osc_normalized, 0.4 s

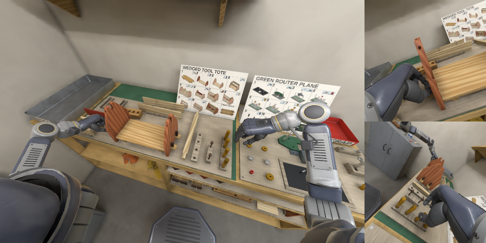R 424 -195 173, 0 18 -98, 4 98 18, 11, tips 15 29 124, 15 66 125, 7 43 74, -10 40 66, -21 39 59. L 456 468 103, 26 -36 -90, -96 4 -29, 0, tips 15 -36 124, 16 -56 125, 7 -45 64, -10 -43 57, -22 -41 52. Base. Head 9 49. Camera 110 13 624, 65 10 -75, 15 -99 0

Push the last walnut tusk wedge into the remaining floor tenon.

[0.000, 0.000, 0.000, 0.000, 0.000, 0.000, 0.77, 0.000, 0.000, 0.000, 0.000, 0.000, 0.000, 0.000, 0.000, 0.000, 0.000, 0.000, 0.000, 0.000, 0.000, 0.000, 0.034, -0.001, 0.004, 0.024, 0.169, -0.012, 1.00, 0.000, 0.000, 0.000, 0.000, 0.000, 0.000, 0.000, 0.000, 0.000, 0.000, 0.000, 0.000, 0.000, 0.000, 0.000, 0.000, 0.000, 0.000, 0.000, 0.000]
